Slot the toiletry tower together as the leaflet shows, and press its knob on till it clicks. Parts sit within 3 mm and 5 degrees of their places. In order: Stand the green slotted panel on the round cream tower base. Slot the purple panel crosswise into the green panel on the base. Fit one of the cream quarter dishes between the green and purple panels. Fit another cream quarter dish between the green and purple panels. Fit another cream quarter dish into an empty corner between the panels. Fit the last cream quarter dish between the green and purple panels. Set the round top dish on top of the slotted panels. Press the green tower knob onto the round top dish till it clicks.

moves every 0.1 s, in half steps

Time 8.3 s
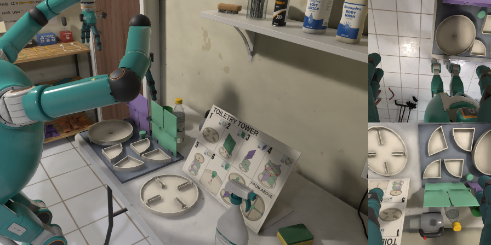C528 R464618532499600501439499579126t500425646i512574647m488574647e460585462 L398599618500600500562500421126t500575645i512426647m488426647e334575638

hold
hold
hold
R500498500t500501500i500499500m500499500
R500490500t500509500i500491500m500491500
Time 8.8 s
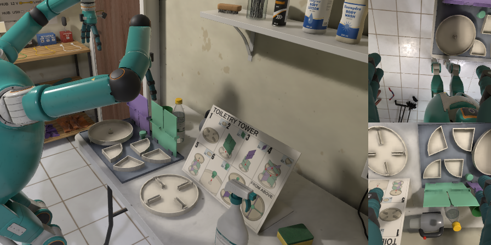C528 R464618533499600501439499579126t500425646i512573647m488573647e460585462 L398599618500600500562500421126t500575645i512426647m488426647e334575638

R500484500t500512500i500488500m500488500e496488498
R500486500t500511500i500489500m500489500e496488498
Rt500508499i500490499m500490499
Rt500507500i500489500m500489500
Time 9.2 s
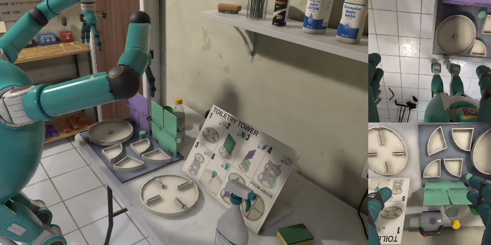C528 R464615533499600501439499579104t500438646i512560647m488560647e460583463 L398599618500600500562501421126t500575645i512426647m488426647e334575638

Rt500506500i500489500m500489500
Rt500506500i500488500m500488500
Rt500507500i500489500m500489500
Rt500508500i500489500m500489500
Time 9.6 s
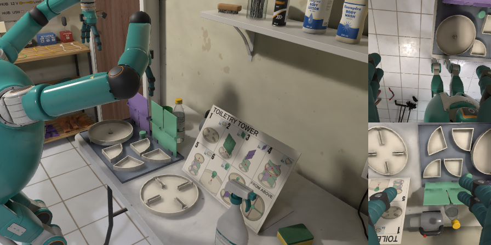C528 R464615533499600501439499579083t500446646i512546647m488546647e460583463 L398599618500600500562500421126t500575645i512426647m488426647e334575638

Rt500508500i500488500m500488500
R500502502500498500500t500509500i500488500m500488500
R503504510498492502500t500509500i500488500m500488500
R506508520498486502500t500509500i500488500m500488500
